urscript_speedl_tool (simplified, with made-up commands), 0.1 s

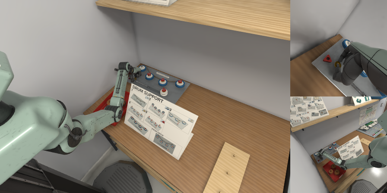R -175 842 930, 0 100 0, 44 0 90, 10, tips 22 35 129, 23 76 131, 8 52 86, -13 48 76. Base. Camera 855, -8 76 65, 99 10 0

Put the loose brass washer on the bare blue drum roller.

speedl(in_tool([0.002, 0.020, -0.118, 0.00, 0.00, 0.00]), a=5)
rq_move(255)
set_thumb([0.000, 0.000, 0.000])
set_index([0.000, 0.000, 0.000])
set_middle([0.000, -0.002, -0.012])
set_ring([0.000, 0.000, 0.000])
set_base([0.000, 0.000, 0.00])
